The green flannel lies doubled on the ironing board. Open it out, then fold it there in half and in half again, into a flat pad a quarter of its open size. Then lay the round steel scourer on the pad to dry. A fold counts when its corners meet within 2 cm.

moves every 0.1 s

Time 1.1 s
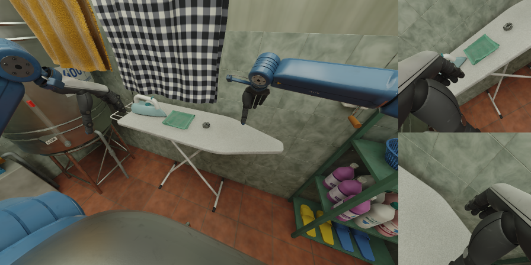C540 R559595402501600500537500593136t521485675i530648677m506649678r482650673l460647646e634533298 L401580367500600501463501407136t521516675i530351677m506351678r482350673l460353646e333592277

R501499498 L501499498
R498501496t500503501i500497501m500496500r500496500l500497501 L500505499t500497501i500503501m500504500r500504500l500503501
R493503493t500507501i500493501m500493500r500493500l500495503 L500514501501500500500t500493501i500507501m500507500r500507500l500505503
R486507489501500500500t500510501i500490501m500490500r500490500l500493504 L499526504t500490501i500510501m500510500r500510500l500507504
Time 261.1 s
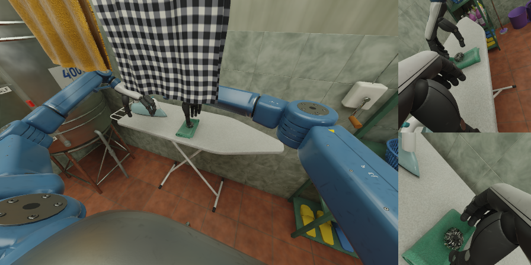C541 R483620425500600501502499600069t521521677i530612678m506612678r482613673l461615655e573556325 L408612426510600500400510501122t521505676i530362678m505362678r482361673l461362651e353577325

R535479481502490500500
R544487477502488501500e557502488
R546492475501488501500
R546495475501489501500
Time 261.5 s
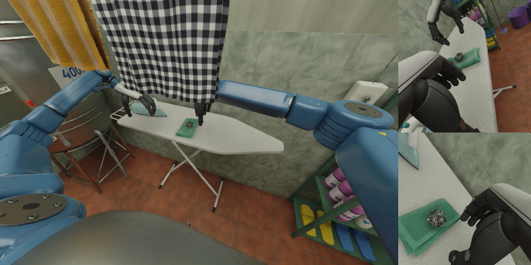C541 R501615416499600505485495599069t521521677i530612678m506612678r482613673l461615655e597554320 L408611426510600500400510501122t521505676i530362678m505362678r482361673l461362651e352577326

R545494475501489501500
R546494474501488501500
R546494475501488501500
R544495477501489501500
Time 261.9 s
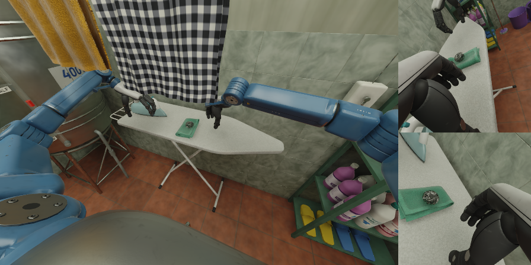C540 R518613407498600509470491595069t521521677i530612678m506612678r482613673l461615655e622554308 L408611426510600500400510501122t521505676i530362678m505362678r482361673l461362651e352577326

R539496478500491501500
R530497483500493500500
R520498489500495500500
R510499494
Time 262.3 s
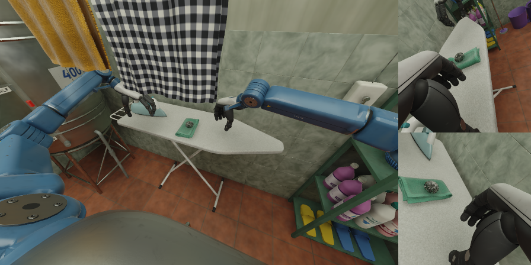C540 R530611401496599510460489591069t521521677i530612678m506612678r482613673l461615655e635555299 L408611426510600500400510501122t521505676i530362678m505362678r482361673l461362651e352577326

hold
hold
hold
hold
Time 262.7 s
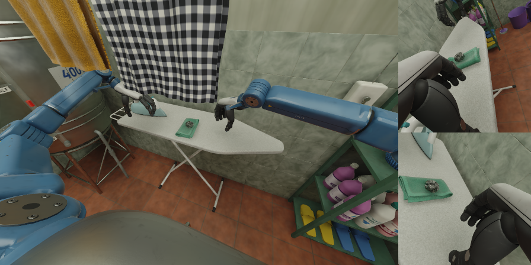C540 R531611401496599509460490591069t521521677i530612678m506612678r482613673l461615655e636555298 L408612426510600500400510501122t521505676i530362678m505362678r482361673l461362651e352577326

hold
hold
hold
hold
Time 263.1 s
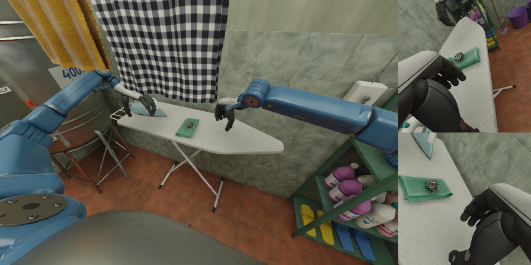C540 R531611401496599509460490591069t521521677i530612678m506612678r482613673l461615655e636555299 L408611426509600500400509501122t521505676i530362678m505362678r482361673l461362651e352577326

hold
hold
hold
hold
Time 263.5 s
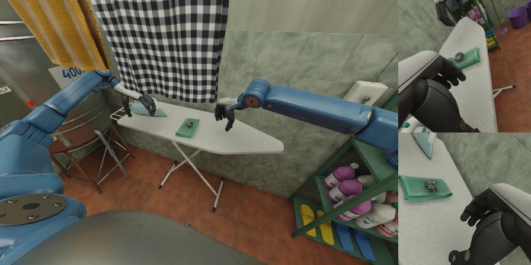C540 R531611401496599509460490591069t521521677i530612678m506612678r482613673l461615655e636555299 L408611426509600500400509501122t521505676i530362678m505362678r482361673l461362651e352577326

done
